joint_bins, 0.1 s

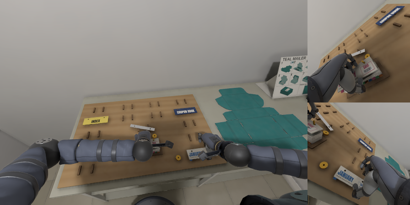R joints 17 79 -65 136 6 -57 82, 347 -284 943, 0 0 -100, 100 0 0, 37, tips 15 11 113, 15 82 114, 6 43 74, -10 40 66, -22 39 59. L joints 53 19 -97 112 14 -90 98, 410 -17 921, 0 -3 -100, -100 0 0, 25, tips 16 -19 106, 16 -75 108, 6 -43 70, -10 -41 62, -21 -40 56. Torso joints 839. Base. Camera 129 -11 1550, 67 -9 -73, -13 -99 0

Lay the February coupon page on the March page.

128 128 128 128 128 128 128 98 128 128 128 128 128 128 128 128 128 128 128 128 128 128 128 128 128 128 128 128 128 128 75 128 129 129 128 127 128 128 128 128 128 128 128 128 128 128 128 128 128 128
